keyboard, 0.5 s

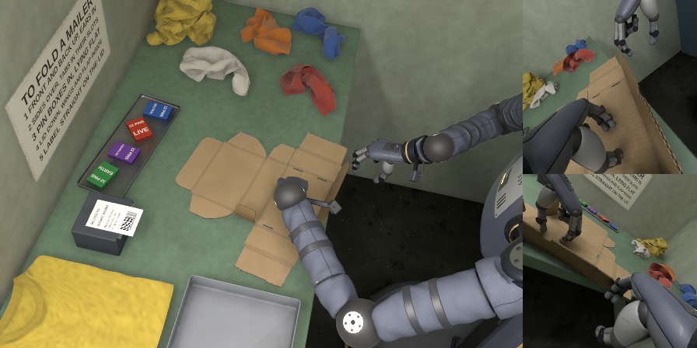R 378 1218 927, -18 98 3, -86 -17 48, 46, tips 14 16 125, 24 77 126, 6 77 125, -10 40 66, -22 39 60. L 178 1229 810, 0 100 0, -23 0 -97, 35, tips 15 -21 124, 24 -71 126, 6 -72 125, -10 -40 66, -21 -39 60. Base. Camera 1246, 6 80 60, 100 -7 0

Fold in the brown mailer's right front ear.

R> a4 f1 w2 L> z5 thumb -1 0 0 index 0 -2 -1
